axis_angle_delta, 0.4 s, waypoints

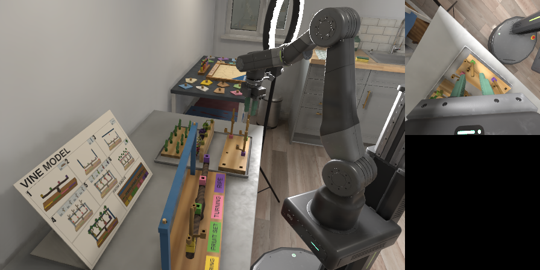R 125 -491 183, 0 0 -100, -19 98 0, 32. Base. Camera 742 434 692, -34 -79 -51, -93 37 4

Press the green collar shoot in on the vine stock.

position: 0.0 0.1 -3.1
base: 0.0 0.0 0.0
